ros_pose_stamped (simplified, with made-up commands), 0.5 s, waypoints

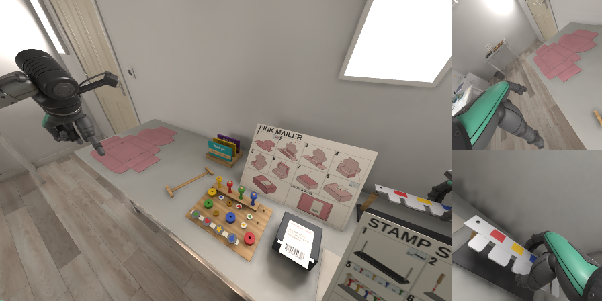R 493 -584 147, -1 -2 -100, 92 -40 0, 54, tips 15 11 124, 23 80 125, 7 80 125, -10 43 56, -22 42 51. L 427 451 327, 1 0 -100, -42 -91 -1, 96, tips 15 12 123, 24 -106 124, 6 -107 125, -10 -40 66, -21 -39 59. Base. Head 9 31. Camera 122 13 568, 80 13 -58, 15 -99 -1
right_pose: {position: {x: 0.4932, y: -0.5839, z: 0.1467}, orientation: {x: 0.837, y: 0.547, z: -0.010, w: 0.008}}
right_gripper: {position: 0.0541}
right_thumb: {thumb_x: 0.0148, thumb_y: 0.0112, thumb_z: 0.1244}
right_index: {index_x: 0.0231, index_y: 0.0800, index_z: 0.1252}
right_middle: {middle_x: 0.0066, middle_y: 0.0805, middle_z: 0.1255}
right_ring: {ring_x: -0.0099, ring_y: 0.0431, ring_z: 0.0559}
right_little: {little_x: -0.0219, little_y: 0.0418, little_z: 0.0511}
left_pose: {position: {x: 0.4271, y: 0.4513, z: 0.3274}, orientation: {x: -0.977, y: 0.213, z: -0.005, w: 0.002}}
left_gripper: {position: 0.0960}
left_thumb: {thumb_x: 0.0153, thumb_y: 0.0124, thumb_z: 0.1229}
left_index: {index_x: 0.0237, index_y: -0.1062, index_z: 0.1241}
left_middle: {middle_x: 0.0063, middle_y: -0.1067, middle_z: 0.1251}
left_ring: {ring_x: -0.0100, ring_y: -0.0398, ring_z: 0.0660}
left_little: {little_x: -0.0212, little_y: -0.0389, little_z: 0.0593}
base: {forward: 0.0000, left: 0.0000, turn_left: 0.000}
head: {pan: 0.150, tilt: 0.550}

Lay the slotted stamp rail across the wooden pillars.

right_pose: {position: {x: 0.4919, y: -0.5831, z: 0.1431}, orientation: {x: 0.839, y: 0.543, z: -0.019, w: 0.016}}
right_gripper: {position: 0.0395}
right_thumb: {thumb_x: 0.0174, thumb_y: 0.0410, thumb_z: 0.1184}
right_index: {index_x: 0.0217, index_y: 0.0633, index_z: 0.1224}
right_middle: {middle_x: 0.0055, middle_y: 0.0655, middle_z: 0.1220}
right_ring: {ring_x: -0.0100, ring_y: 0.0433, ring_z: 0.0557}
right_little: {little_x: -0.0215, little_y: 0.0419, little_z: 0.0512}
left_pose: {position: {x: 0.4268, y: 0.4516, z: 0.3275}, orientation: {x: -0.977, y: 0.213, z: -0.005, w: 0.002}}
left_thumb: {thumb_x: 0.0162, thumb_y: 0.0123, thumb_z: 0.1228}
left_index: {index_x: 0.0238, index_y: -0.1062, index_z: 0.1242}
left_middle: {middle_x: 0.0055, middle_y: -0.1063, middle_z: 0.1250}
left_ring: {ring_x: -0.0100, ring_y: -0.0399, ring_z: 0.0661}
left_little: {little_x: -0.0210, little_y: -0.0389, little_z: 0.0593}
base: {forward: 0.0000, left: 0.0001, turn_left: 0.000}
head: {pan: 0.148, tilt: 0.550}
